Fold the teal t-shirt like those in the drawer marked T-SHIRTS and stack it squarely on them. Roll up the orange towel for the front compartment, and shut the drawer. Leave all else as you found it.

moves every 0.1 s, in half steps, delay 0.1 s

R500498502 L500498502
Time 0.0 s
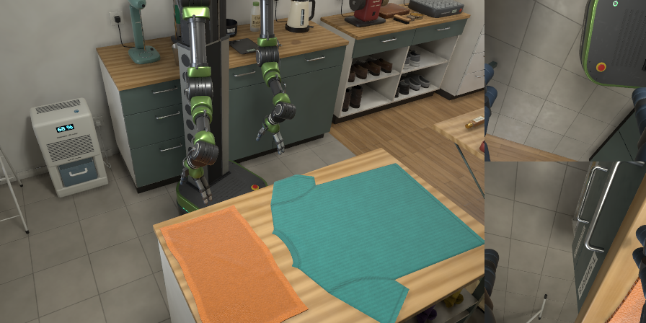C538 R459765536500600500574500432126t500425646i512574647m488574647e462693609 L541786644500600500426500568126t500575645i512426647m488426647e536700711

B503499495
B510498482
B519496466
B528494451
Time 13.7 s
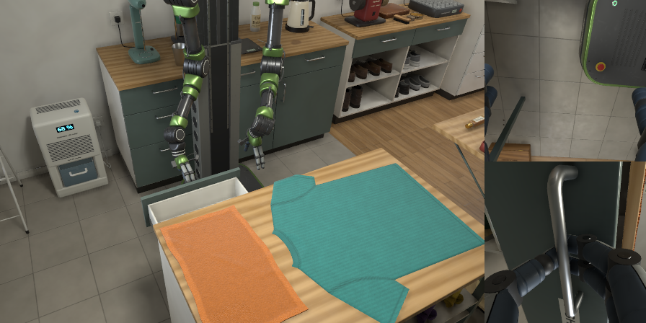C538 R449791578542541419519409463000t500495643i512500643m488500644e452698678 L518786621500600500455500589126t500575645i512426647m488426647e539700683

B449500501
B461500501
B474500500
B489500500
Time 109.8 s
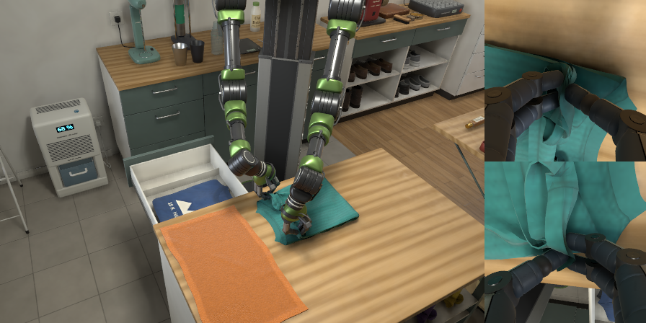C538 R532763531522597511413524456000t500494641i512507644m488507644e496691600 L555764484524596512414527456000t500507641i512490645m488491645e581683565

R485506494492500514500t500499501i500500499m500501500 L486504496493500513500t500499500i500502499m500502499
R485502494489500522500t500485504i500513502m500513502 L485500494489500522500t500513504i500490502m500490502
R483500493487500526500t500487504i500510502m500510502 L484500495486500528500i500492502m500491502
R480500493484500529500t500482504i500514502m500514502 L480502493484500529500t500517503i500487501m500487501
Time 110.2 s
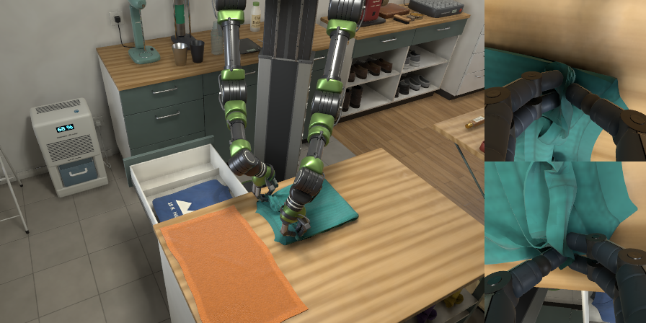C538 R529765529515599508412517456002t500491642i512510645m488510645e497691601 L553765483519598510413521456004t500510643i512488645m488489645e581683566

R475502491486500528500t500491501i500508501m500507501 L476500490484500529500t500508501i500493500m500493500
R470502487487500526500t500496500i500505500 L472500486487500526500i500496500m500496500
R466502484487500523500i500501500 L467500486487500523500
R464500483490500519500t500501500 L465502485490500519500t500499500
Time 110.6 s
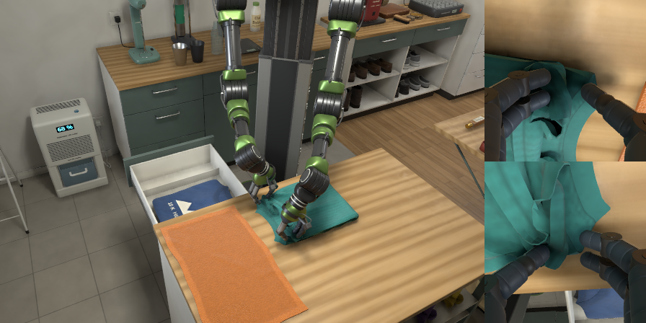C538 R525765527499600500411499455029t500476645i512522646m488522647e498693604 L549765481502600501411503455029t500524646i512478646m488478646e584686569

R465498485493500515500t500499500i500501500m500501500 L465500485493500515500t500501500m500499500
R467494486495500512500t500499500 L467494486495500512500t500501500
R471486489495500507500t500497500i500503500m500503500 L471486489495500507500t500503500i500498500m500497500
R479474491t500498500 L479470491t500502500
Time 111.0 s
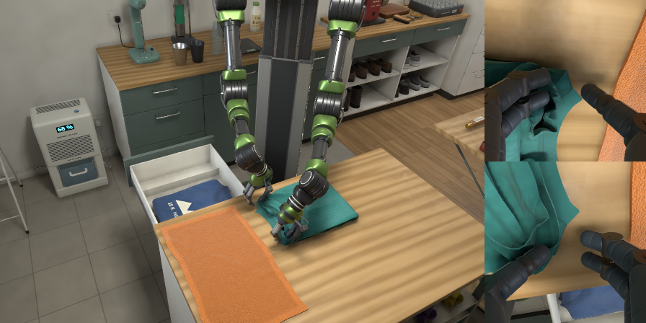C538 R519765524490599495411489455030t500476645i512523646m488523647e498693604 L543766478493600497411492455030t500524646i512477647m488477646e584685568

R489458497t500497500i500504500m500504500 L487458498t500503500i500496500m500496500
R505444504 L503442505
R516438512t500498500 L516438512
R517452511 L518450513
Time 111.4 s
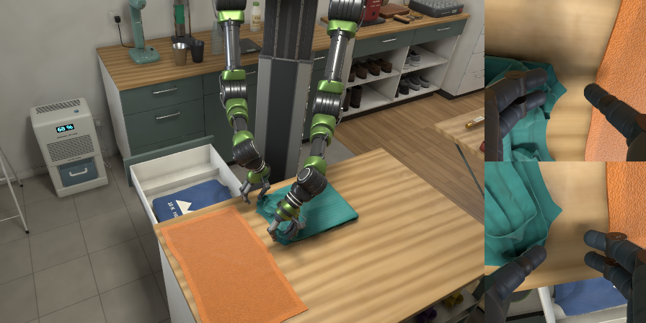C538 R517760523488599493411487455036t500473645i512526646m488526647e497693605 L540760476491599495411490455036t500527646i512474647m488474646e583686569

R511472508501500502500
L505490504
L501498502
hold
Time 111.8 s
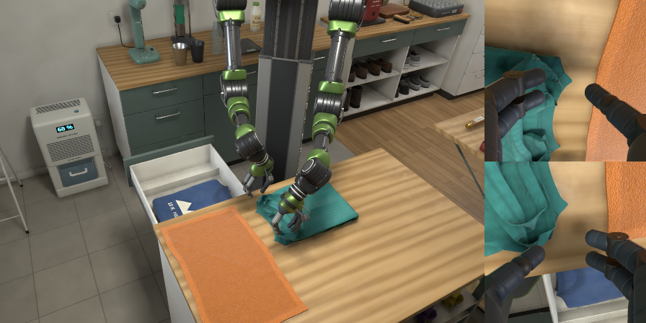C538 R519754524488599494412486455038t500472645i512527646m488527647e498694606 L543754478491599495411490455038t500528646i512473647m488473647e585688572

hold
R525490516t500499500i500501500m500501500 L527488515501500502500t500501500i500499500m500499500
R552482528t500498500i500502500m500502500 L552480528499500503500t500502500i500498500m500498500
R574476539 L574476539
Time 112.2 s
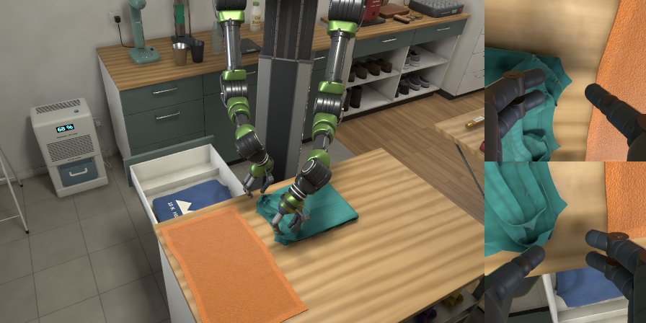C538 R520754524488599494412486455038t500472645i512527646m488527647e498694606 L543753478491599495411490455038t500528646i512473647m488473647e585689572

R582474542t500498500i500502500m500502500 L580474543499500503500t500502500i500497500m500498500
R582476542 L580476543499500503500t500502500i500498500
R579480541t500498500i500502500m500502500 L579480541t500502500i500498500m500498500
R579486541 L579484541499500503500t500502500
